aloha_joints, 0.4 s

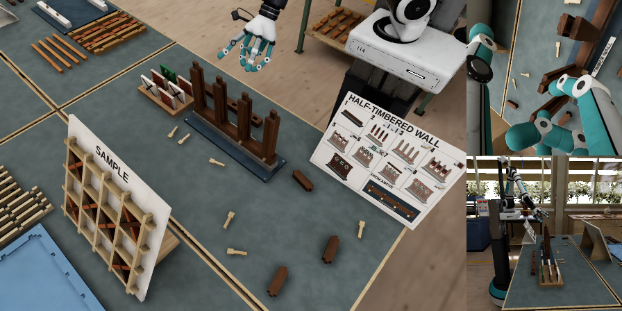R joints 48 11 131 -118 -29 -64, 454 -282 370, 56 1 -83, -65 62 -44, 76, tips 0 -94 146, 21 -7 146, -13 -17 93, -14 18 147, -104 -34 136. Torso joints 863. Base. Camera 1086 252 1007, -43 -41 -81, -68 73 -1
[0.845, 0.187, 2.287, -2.058, -0.507, -1.114, 0.48, 0.000, -0.094, 0.146, 0.021, -0.007, 0.146, -0.013, -0.017, 0.093, -0.014, 0.018, 0.147, -0.104, -0.034, 0.136, 0.863, 0.000, 0.000, 0.000]

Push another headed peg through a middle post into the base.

[0.844, 0.179, 2.293, -2.058, -0.507, -1.114, 0.48, 0.000, -0.094, 0.146, 0.021, -0.007, 0.146, -0.013, -0.017, 0.093, -0.014, 0.018, 0.146, -0.104, -0.034, 0.135, 0.863, 0.061, -0.065, 0.000]
